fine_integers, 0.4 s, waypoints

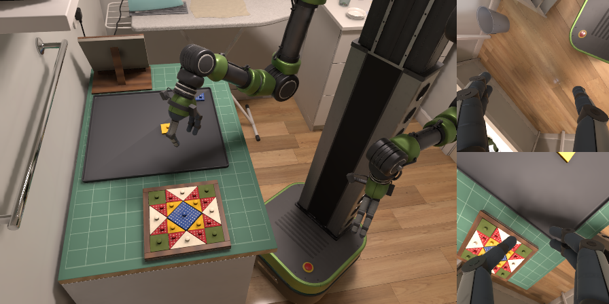R 497 -259 150, 0 0 -100, -97 -25 0, 52, tips 0 -35 146, 12 34 147, -12 35 147. L 212 239 21, 37 24 -90, -89 -20 -41, 126, tips 0 75 145, 12 -74 147, -12 -74 147. Base. Camera 895 369 870, -47 -50 -73, -76 64 5
49661,-25873,15012,-24811,19224,15,5244,0,-3521,14565,1151,3412,14672,-1152,3453,14667,21240,23934,2079,-21439,16515,-2026,12610,0,7518,14543,1152,-7406,14654,-1151,-7406,14654,0,0,0

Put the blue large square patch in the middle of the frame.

49468,-26109,14934,-24699,19355,20,5260,0,-3513,14556,1151,3421,14665,-1152,3463,14661,21250,23943,2073,-21438,16520,-2006,12610,0,7519,14542,1152,-7410,14652,-1152,-7410,14652,19,-3,-1
